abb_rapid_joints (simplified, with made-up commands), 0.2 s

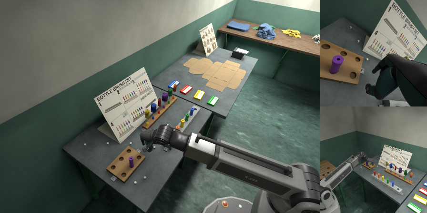R joints -16 96 85 -22 -66 38, 700 131 83, 0 -1 -100, 95 -32 0, 17, tips 15 22 122, 15 73 123, 7 37 86, -9 31 78, -18 32 70. Torso joints 503. Base. Camera 353 583 874, 39 -64 -66, -82 -57 6
MoveAbsJ [-15.8,96.1,84.8,-22.2,-66.1,37.9], v10, fine, tool0;
g_MoveTo 17.4;
Set_thumb [15.2,22.5,121.6];
Set_index [15.1,73.1,123.1];
Set_middle [6.6,36.6,86.3];
Set_ring [-9.0,31.3,78.2];
Set_little [-18.3,32.0,70.3];
Set_torso [503.4];
Set_base [0.0,0.0,0.0];

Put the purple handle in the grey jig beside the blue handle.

MoveAbsJ [-19.0,97.8,101.5,-21.2,-67.2,36.6], v400, fine, tool0;
g_MoveTo 17.1;
Set_thumb [15.3,22.4,121.7];
Set_index [15.0,73.0,123.1];
Set_middle [6.5,36.4,86.9];
Set_ring [-9.0,31.1,77.2];
Set_little [-17.9,32.2,71.1];
Set_base [-0.1,0.1,0.0];
